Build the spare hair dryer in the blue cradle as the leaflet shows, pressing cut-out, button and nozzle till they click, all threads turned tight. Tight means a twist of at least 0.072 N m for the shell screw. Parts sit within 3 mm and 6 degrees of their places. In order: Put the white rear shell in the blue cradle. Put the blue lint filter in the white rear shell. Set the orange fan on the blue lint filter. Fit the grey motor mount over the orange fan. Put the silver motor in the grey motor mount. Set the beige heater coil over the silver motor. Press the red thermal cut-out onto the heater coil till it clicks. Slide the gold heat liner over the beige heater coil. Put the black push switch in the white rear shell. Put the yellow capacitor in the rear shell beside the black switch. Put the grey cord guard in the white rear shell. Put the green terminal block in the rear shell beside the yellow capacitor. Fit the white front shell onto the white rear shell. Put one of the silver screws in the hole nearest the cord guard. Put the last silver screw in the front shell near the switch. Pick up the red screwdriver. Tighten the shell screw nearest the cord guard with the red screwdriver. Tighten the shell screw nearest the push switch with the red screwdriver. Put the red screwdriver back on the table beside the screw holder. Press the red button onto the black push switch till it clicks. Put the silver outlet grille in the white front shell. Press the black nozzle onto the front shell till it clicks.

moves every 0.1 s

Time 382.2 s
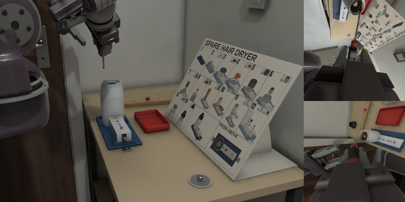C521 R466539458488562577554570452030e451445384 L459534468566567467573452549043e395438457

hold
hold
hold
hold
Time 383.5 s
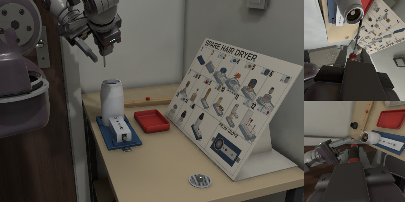C521 R467539458488561578555570454030e451445384 L465547471567566466572452550043e406446469

L506506496
hold
hold
hold
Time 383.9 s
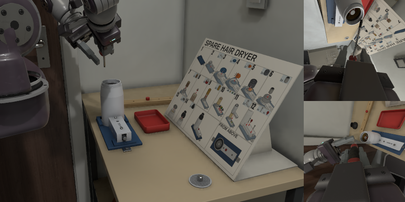C521 R466539458488561578555570454030e451445384 L467548470567566466572452550043e408447470

L499500500500500500460
L500500500500500500460
L500499499500500500472
hold
hold
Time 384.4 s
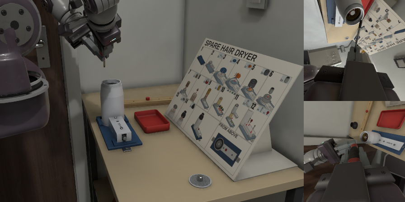C521 R466539458487561578555570454030e451445384 L467548470567566466572452550005e408447470

hold
R499500500500500500518
hold
hold
R500499499
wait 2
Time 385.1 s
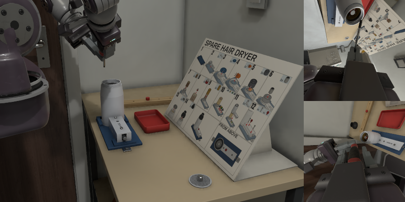C521 R466539458487561578555570454048e451445384 L467548470567566466572452550005e408447470

R500496494500500499500
R502488484500499498500e496488490 Le499500500
R504479474500498498500 L498500501504503500500
R505473466501498498500 L497502504510509500500
